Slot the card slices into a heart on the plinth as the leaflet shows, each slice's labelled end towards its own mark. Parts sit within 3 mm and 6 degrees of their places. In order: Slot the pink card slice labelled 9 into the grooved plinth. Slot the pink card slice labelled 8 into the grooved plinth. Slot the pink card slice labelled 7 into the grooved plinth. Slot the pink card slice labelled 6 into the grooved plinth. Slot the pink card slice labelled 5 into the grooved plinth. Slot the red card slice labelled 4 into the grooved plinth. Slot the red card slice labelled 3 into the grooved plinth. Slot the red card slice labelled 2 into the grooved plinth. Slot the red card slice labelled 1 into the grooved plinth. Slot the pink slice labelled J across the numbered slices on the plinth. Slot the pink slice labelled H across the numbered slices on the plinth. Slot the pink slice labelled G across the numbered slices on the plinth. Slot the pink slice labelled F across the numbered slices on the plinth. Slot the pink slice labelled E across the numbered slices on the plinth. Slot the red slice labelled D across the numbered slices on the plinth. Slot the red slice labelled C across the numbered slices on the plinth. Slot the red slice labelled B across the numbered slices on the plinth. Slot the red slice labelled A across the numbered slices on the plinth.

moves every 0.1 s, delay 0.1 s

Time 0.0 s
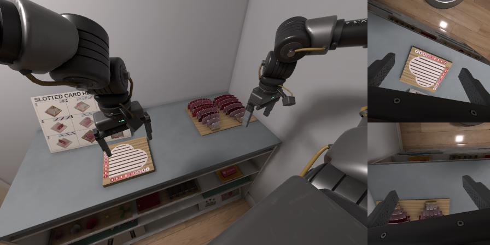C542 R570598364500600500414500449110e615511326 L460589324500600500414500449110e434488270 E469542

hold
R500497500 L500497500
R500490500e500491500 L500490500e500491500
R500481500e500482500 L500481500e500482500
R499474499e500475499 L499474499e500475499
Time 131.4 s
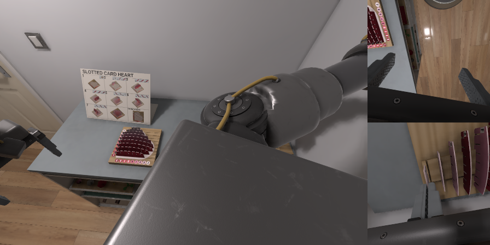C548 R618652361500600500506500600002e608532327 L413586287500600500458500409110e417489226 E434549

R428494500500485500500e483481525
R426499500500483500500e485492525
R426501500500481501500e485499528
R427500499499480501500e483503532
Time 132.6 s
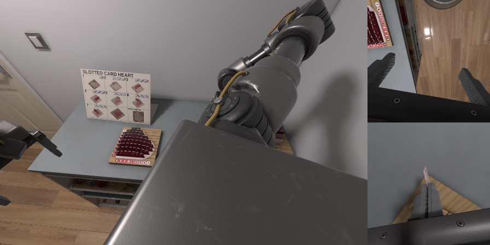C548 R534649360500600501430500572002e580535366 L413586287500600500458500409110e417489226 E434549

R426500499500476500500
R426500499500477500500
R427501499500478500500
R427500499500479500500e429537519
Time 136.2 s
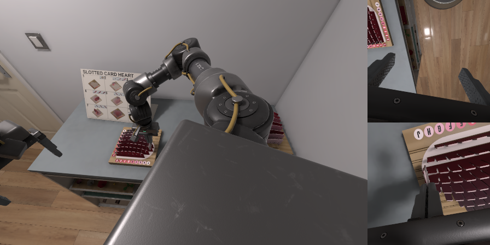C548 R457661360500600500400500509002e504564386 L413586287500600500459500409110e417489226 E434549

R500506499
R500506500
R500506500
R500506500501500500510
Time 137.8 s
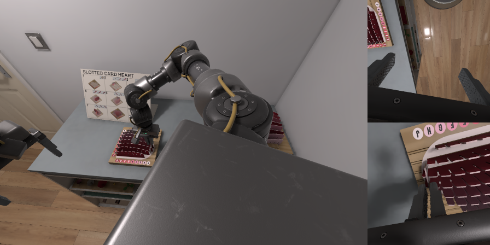C548 R457663359500600501400500509007e504566385 L413586287500600500459500409110e417489226 E434549

R534466502500508500517
R553475504500512500500
R565487505499515500500
R573497505499518500500
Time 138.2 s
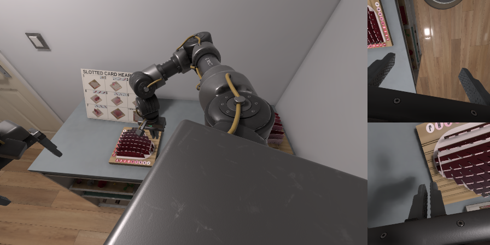C548 R468651361499600501402499518008e517559388 L413586287500600500458500409110e417489226 E434549

R574499505500520499500
R573500505500521499500
R573500505500522499500
R573500505500524500500e581485468
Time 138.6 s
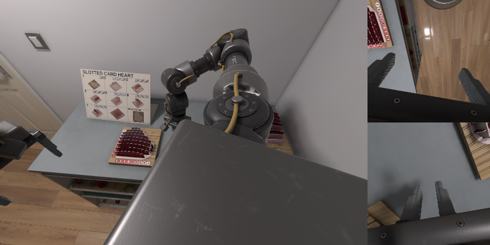C549 R496650362500600501409500542024e546556384 L413586287500600500458500409110e417489226 E434549

R573499505500525500500e580485461
R573499504500525500500e576486453
R573499504500526500500
R572500505500525500500
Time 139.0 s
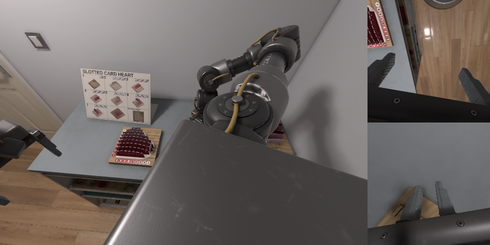C548 R525649365500600500428500570024e578550370 L413586287500600500459500409110e417489226 E434549

R573500505500526500500e553485442
R572500505500525500500e544489443
R573500505500525500500e537490445
R573499505500523500500e529490450
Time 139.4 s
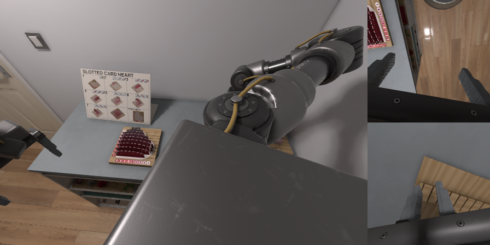C548 R553649367500600500457500590024e599544348 L413586287500600500459500409110e417489226 E434549

R573499505500522500500e523491455
R572500505500521500500e512485470
R572500505500520499500e501473488
R569500505500517499500e495470500
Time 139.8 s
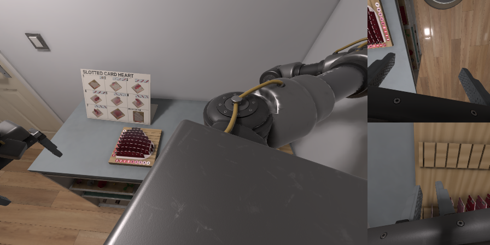C548 R582650369499600500486500599024e608540331 L413586287500600500458500409110e416489226 E434549

R564499505501514499500e493475505
R552499504501510500500e496489504
R538499503501506500500
R520500501
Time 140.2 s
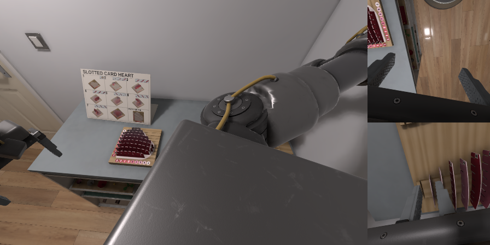C548 R607650371500600500506500600024e606531331 L413586287500600500459500409110e417489226 E434549

R508500501
R500500500500500499500
hold
hold
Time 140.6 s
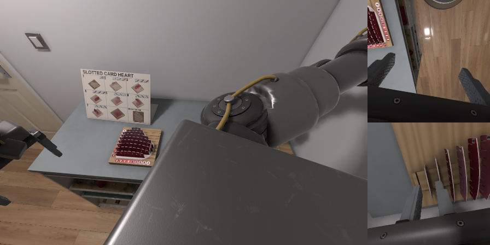C548 R613650371500600500508500600024e606531331 L413586287500600500459500409110e417489226 E434549

R507503498
R515508496
R522516494
R524524494
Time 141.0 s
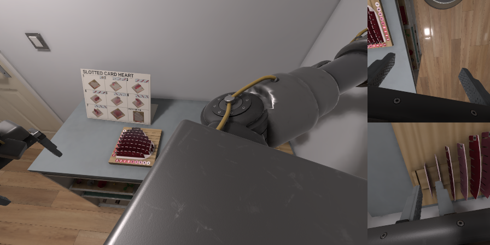C548 R615651370501600500508500600024e607532331 L413586287500600500458500409110e417489226 E434549

R518532496
R510536497
R503530499500500500500
R501522499
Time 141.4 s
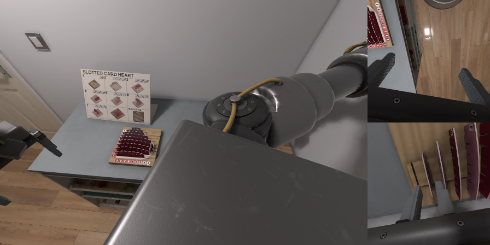C548 R622663369500600500508500600024e608543332 L413586287500600500459500409110e417489226 E434549

R500511500
hold
hold
R500499500500500500476
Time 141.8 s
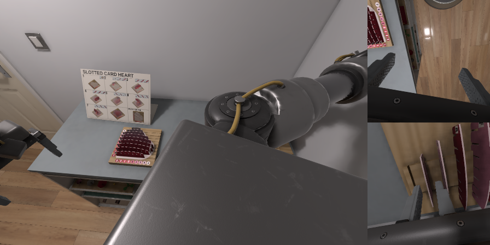C548 R622669369500600500508500600024e608548333 L413586287500600500459500409110e417489226 E434549

Re501501498
hold
hold
hold
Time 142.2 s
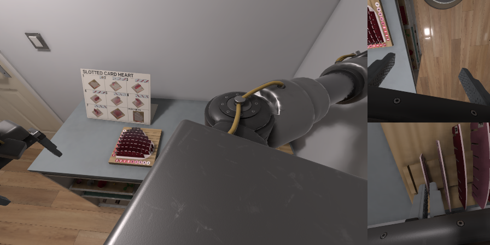C548 R622668369500600500508500600002e608548333 L413586287500600500458500409110e417489226 E434549

hold
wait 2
R500498499
R500495499
R500491500
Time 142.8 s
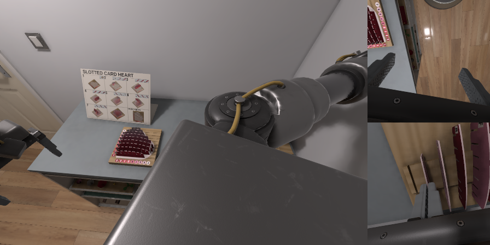C548 R622668369500600500508500600002e608548333 L413586287500600500459500409110e417489226 E434549

R500488500
R499482499
R499475499
R496463499500499500500e499468493
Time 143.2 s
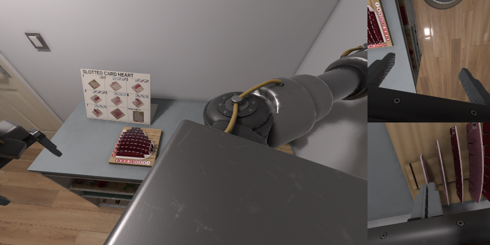C548 R622662369500600500508500600002e608544332 L413586287500600500459500409110e417489226 E434549

R489454499500498500500e497460491
R469462498500494500500
R447477497500490500500e487465509
R432491497500487500500
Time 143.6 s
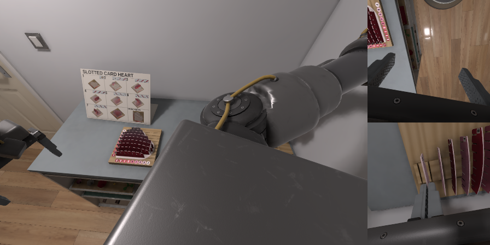C548 R614647368501600500503500600002e607530330 L413586287500600500459500409110e417489226 E434549

R429498497500485500500
R429501497500483501500
R430501496499482501500e486500525
R431500496499481501500e484504529
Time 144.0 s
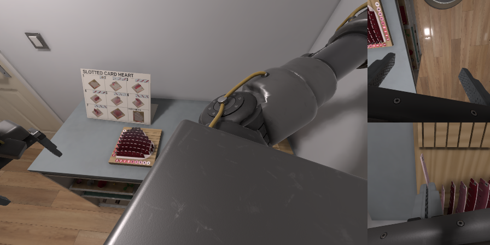C549 R587646367501600501482500598002e601522337 L413586287500600500458500409110e417489226 E434549

R430500496500480500500e481507533
R428500496500479500500e477511537
R429500496500478500500
R430500497500478501500
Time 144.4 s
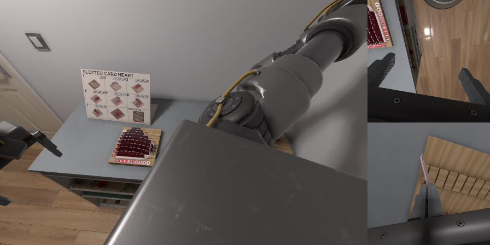C548 R559646366501600500456500590002e594525350 L413586287500600500459500409110e417489226 E434549

R431501497500478501500
R430501497500478500500
R430500496500477500500
R429500496500477500500
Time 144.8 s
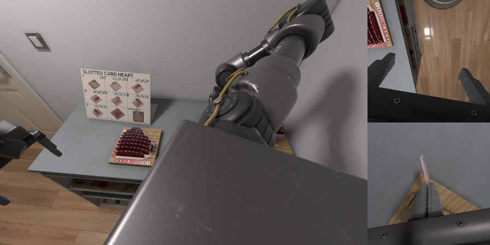C548 R532646364500600500431500572002e580534366 L413586287500600500459500409110e417489226 E434549

R430500496500478500500
R430500496500479500500
R430500496500479500500
R430500497500480500500e431538520
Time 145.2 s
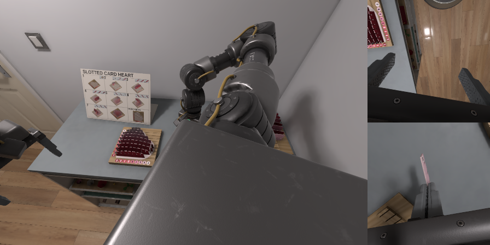C548 R505646363500600500412500548002e560550380 L413586287500600500458500409110e417489226 E434549

R430501496500482500500e428528515
R429500496501483500500e424514511
R431500495500484500500e426503506
R433499496500485500500e430492502
